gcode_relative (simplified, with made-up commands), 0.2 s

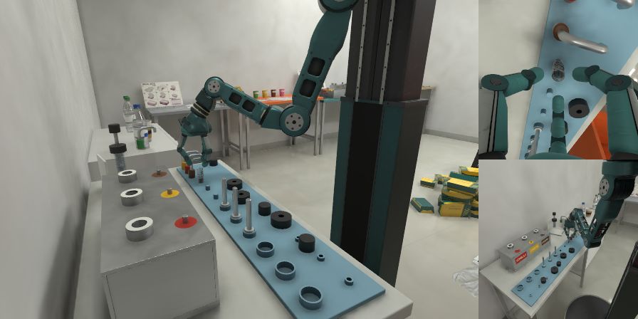R 417 -242 89, 1 0 -100, -97 23 -1, 45, tips 0 -31 152, 26 15 153, -27 15 152. Base. Camera 661 612 376, -40 -86 -31, -90 43 -4

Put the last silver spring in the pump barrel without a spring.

G91 G1 X0.8 Y0.2 Z-16.2 A0.0 B0.0 C0.0 S34.5
M100 (thumb) 0.0 2.5 0.0
M100 (index) -2.1 -1.7 0.0
M100 (middle) 2.1 -1.7 0.0
